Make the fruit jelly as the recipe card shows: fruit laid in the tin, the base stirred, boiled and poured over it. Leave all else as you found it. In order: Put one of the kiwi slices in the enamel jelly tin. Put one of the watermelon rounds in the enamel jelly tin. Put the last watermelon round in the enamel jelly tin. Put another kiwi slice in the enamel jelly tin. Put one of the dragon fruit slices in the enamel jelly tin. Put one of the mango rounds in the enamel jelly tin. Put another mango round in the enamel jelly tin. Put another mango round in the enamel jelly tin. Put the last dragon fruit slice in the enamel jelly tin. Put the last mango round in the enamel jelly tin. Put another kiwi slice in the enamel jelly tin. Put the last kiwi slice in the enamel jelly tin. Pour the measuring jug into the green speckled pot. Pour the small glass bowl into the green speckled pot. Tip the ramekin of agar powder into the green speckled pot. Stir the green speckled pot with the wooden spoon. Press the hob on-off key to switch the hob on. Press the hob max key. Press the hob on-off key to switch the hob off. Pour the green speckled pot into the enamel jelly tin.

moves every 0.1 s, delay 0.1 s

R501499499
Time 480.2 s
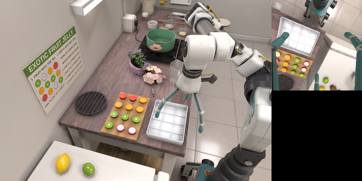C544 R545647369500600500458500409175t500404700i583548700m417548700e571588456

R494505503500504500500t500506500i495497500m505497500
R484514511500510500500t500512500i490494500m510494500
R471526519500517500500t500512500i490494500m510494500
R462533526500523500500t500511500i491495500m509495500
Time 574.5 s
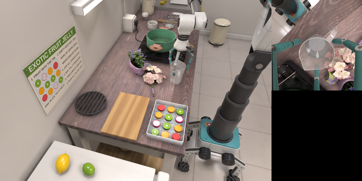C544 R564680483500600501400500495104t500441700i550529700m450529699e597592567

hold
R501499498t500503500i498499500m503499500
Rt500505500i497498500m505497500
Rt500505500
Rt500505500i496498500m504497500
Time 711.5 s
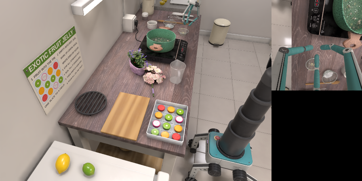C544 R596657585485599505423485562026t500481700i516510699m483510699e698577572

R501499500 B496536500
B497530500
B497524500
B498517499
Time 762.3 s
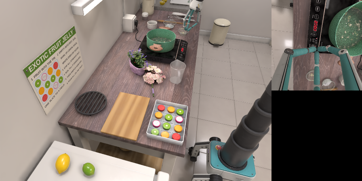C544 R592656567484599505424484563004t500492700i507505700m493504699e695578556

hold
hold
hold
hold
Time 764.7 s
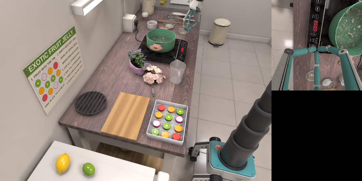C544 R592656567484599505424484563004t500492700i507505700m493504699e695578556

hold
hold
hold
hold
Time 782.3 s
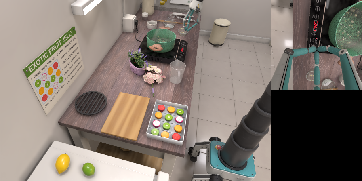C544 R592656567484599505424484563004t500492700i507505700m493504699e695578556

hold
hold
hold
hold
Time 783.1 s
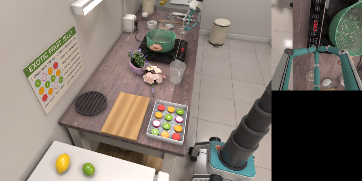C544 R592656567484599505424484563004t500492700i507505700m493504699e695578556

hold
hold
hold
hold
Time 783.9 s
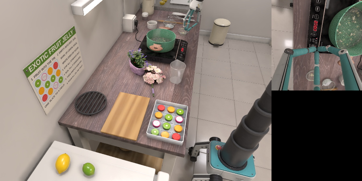C544 R592656567484599505424484563004t500492700i507505700m493504699e695578556

hold
hold
hold
hold
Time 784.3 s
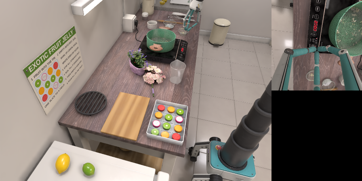C544 R592656567484599505424484563004t500492700i507505700m493504699e695578556

hold
hold
hold
hold
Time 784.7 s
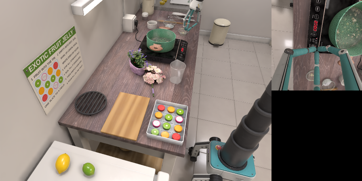C544 R592656567484599505424484563004t500492700i507505700m493504699e695578556

hold
hold
hold
hold
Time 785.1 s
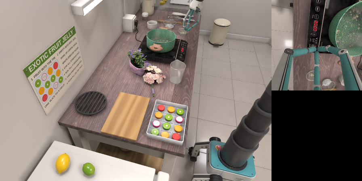C544 R592656567484599505424484563004t500492700i507505700m493504699e695578556

hold
hold
hold
hold
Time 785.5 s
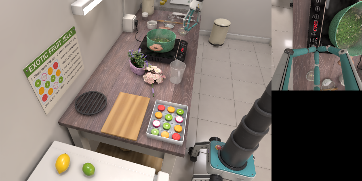C544 R592656567484599505424484563004t500492700i507505700m493504699e695578556

hold
hold
hold
hold
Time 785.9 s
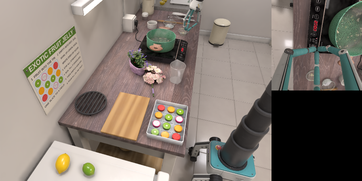C544 R592656567484599505424484563004t500492700i507505700m493504699e695578556

hold
hold
hold
hold
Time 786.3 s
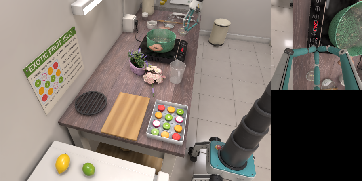C544 R592656567484599505424484563004t500492700i507505700m493504699e695578556

hold
hold
hold
hold
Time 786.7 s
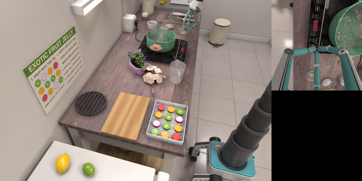C544 R592656567484599505424484563004t500492700i507505700m493504699e695578556

hold
hold
hold
hold
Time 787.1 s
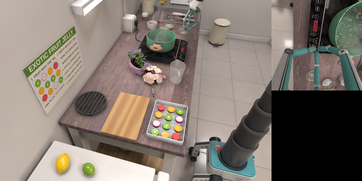C544 R592656567484599505424484563004t500492700i507505700m493504699e695578556

hold
hold
hold
hold
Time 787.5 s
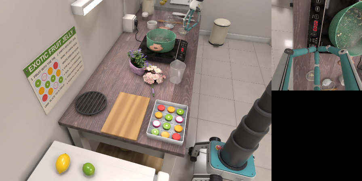C544 R592656567484599505424484563004t500492700i507505700m493504699e695578556

hold
hold
hold
hold
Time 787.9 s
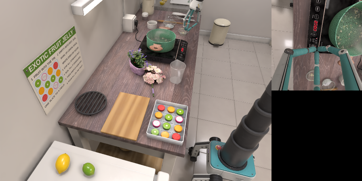C544 R592656567484599505424484563004t500492700i507505700m493504699e695578556

hold
hold
hold
hold
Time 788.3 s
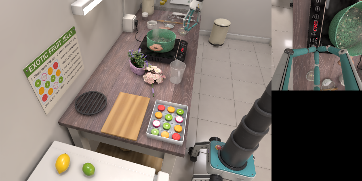C544 R592656567484599505424484563004t500492700i507505700m493504699e695578556

hold
hold
hold
hold
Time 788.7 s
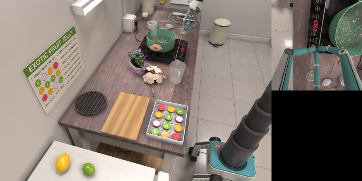C544 R592656567484599505424484563004t500492700i507505700m493504699e695578556

hold
hold
hold
hold
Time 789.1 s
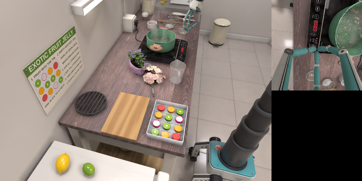C544 R592656567484599505424484563004t500492700i507505700m493504699e695578556

hold
hold
hold
hold
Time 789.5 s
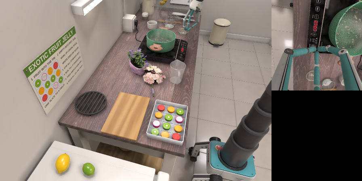C544 R592656567484599505424484563004t500492700i507505700m493504699e695578556

hold
hold
hold
hold
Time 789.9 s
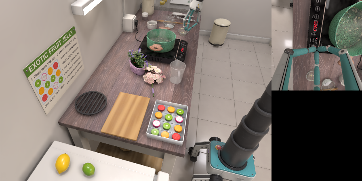C544 R592656567484599505424484563004t500492700i507505700m493504699e695578556

hold
hold
hold
hold
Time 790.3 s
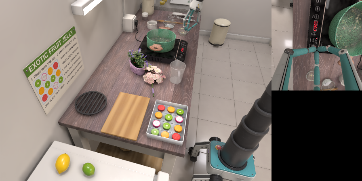C544 R592656567484599505424484563004t500492700i507505700m493504699e695578556

hold
hold
hold
hold
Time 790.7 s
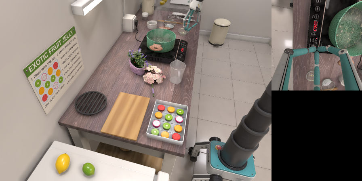C544 R592656567484599505424484563004t500492700i507505700m493504699e695578556

hold
hold
hold
hold
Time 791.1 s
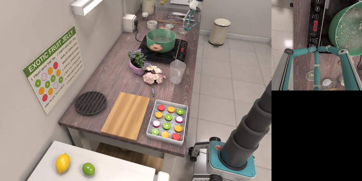C544 R592656567484599505424484563004t500492700i507505700m493504699e695578556

hold
hold
hold
hold
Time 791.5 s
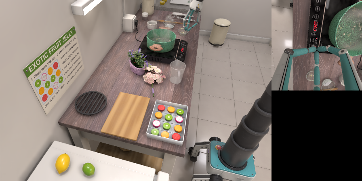C544 R592656567484599505424484563004t500492700i507505700m493504699e695578556

hold
hold
hold
hold
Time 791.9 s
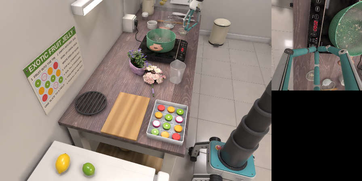C544 R592656567484599505424484563004t500492700i507505700m493504699e695578556

hold
hold
hold
hold
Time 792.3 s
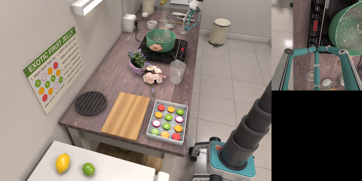C544 R592656567484599505424484563004t500492700i507505700m493504699e695578556

hold
hold
hold
hold
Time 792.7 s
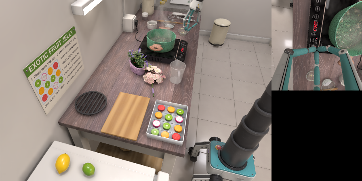C544 R592656567484599505424484563004t500492700i507505700m493504699e695578556

hold
hold
hold
hold
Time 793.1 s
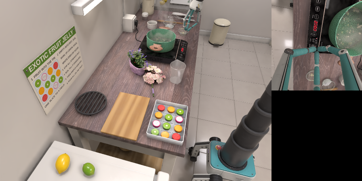C544 R592656567484599505424484563004t500492700i507505700m493504699e695578556

hold
hold
hold
hold
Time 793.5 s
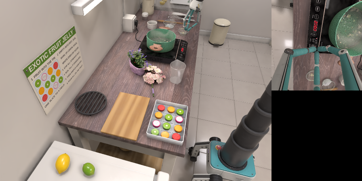C544 R592656567484599505424484563004t500492700i507505700m493504699e695578556

hold
hold
hold
hold
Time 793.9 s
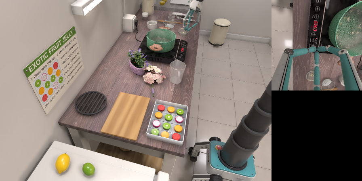C544 R592656567484599505424484563004t500492700i507505700m493504699e695578556

hold
hold
hold
hold
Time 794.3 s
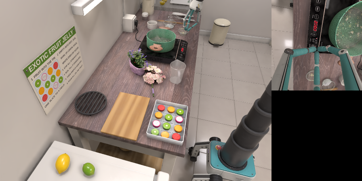C544 R592656567484599505424484563004t500492700i507505700m493504699e695578556

hold
hold
hold
hold
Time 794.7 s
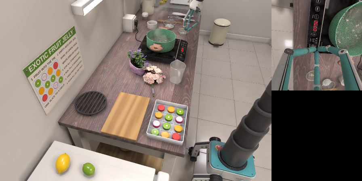C544 R592656567484599505424484563004t500492700i507505700m493504699e695578556

hold
hold
hold
hold
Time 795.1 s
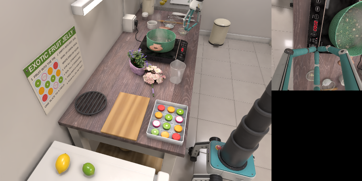C544 R592656567484599505424484563004t500492700i507505700m493504699e695578556

hold
hold
hold
hold
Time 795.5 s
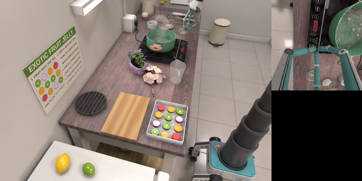C544 R592656567484599505424484563004t500492700i507505700m493504699e695578556

hold
hold
hold
hold
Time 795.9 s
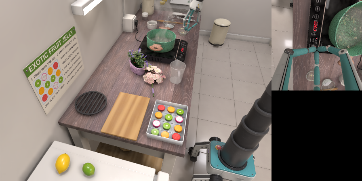C544 R592656567484599505424484563004t500492700i507505700m493504699e695578556

hold
hold
hold
hold
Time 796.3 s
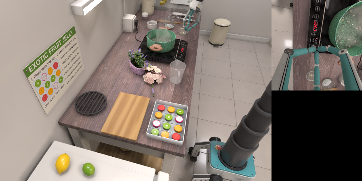C544 R592656567484599505424484563004t500492700i507505700m493504699e695578556

hold
hold
hold
hold
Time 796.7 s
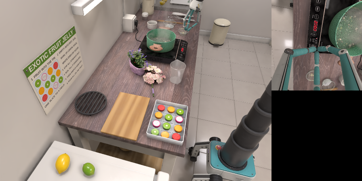C544 R592656567484599505424484563004t500492700i507505700m493504699e695578556

hold
hold
hold
hold
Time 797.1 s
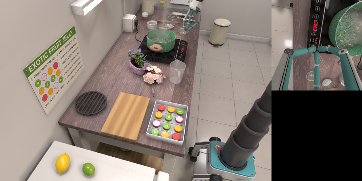C544 R592656567484599505424484563004t500492700i507505700m493504699e695578556

hold
hold
hold
hold
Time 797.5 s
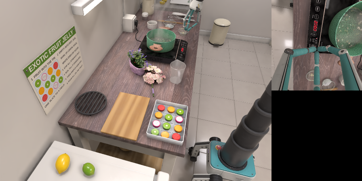C544 R592656567484599505424484563004t500492700i507505700m493504699e695578556

hold
hold
hold
hold
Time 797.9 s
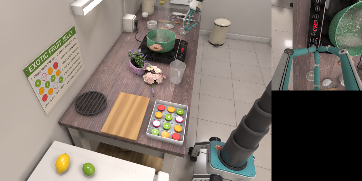C544 R592656567484599505424484563004t500492700i507505700m493504699e695578556

hold
hold
hold
hold
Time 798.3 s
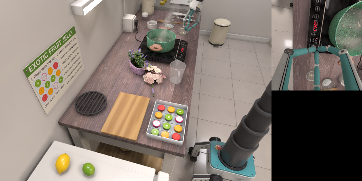C544 R592656567484599505424484563004t500492700i507505700m493504699e695578556

hold
hold
hold
hold
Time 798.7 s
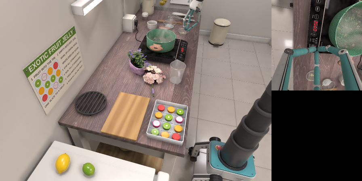C544 R592656567484599505424484563004t500492700i507505700m493504699e695578556

hold
hold
hold
hold
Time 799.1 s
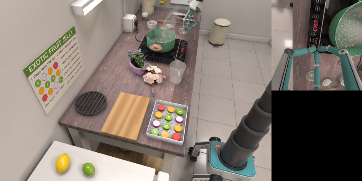C544 R592656567484599505424484563004t500492700i507505700m493504699e695578556

hold
hold
hold
hold
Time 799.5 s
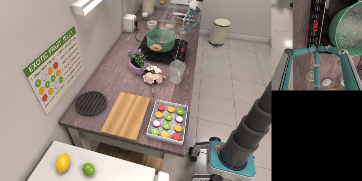C544 R592656567484599505424484563004t500492700i507505700m493504699e695578556

hold
hold
hold
hold
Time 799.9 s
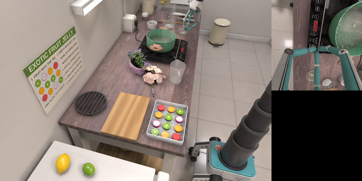C544 R592656567484599505424484563004t500492700i507505700m493504699e695578556

hold
hold
hold
hold
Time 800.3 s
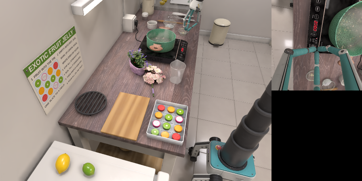C544 R592656567484599505424484563004t500492700i507505700m493504699e695578556

hold
hold
hold
hold
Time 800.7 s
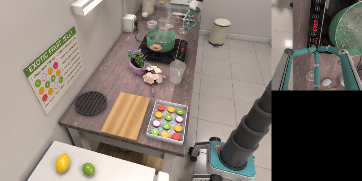C544 R592656567484599505424484563004t500492700i507505700m493504699e695578556

hold
hold
hold
hold
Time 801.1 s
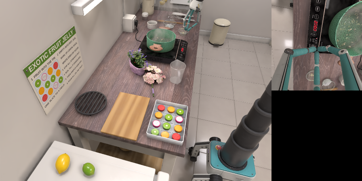C544 R592656567484599505424484563004t500492700i507505700m493504699e695578556

hold
hold
hold
hold
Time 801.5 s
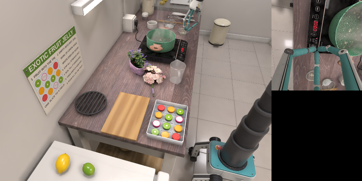C544 R592656567484599505424484563004t500492700i507505700m493504699e695578556

hold
hold
hold
hold
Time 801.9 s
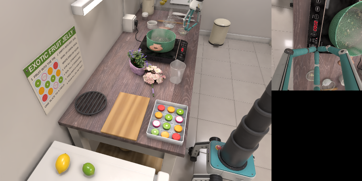C544 R592656567484599505424484563004t500492700i507505700m493504699e695578556

hold
hold
hold
hold
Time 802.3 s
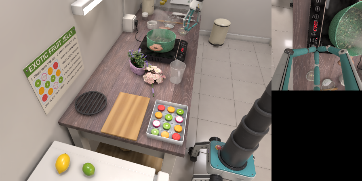C544 R592656567484599505424484563004t500492700i507505700m493504699e695578556

hold
hold
hold
hold
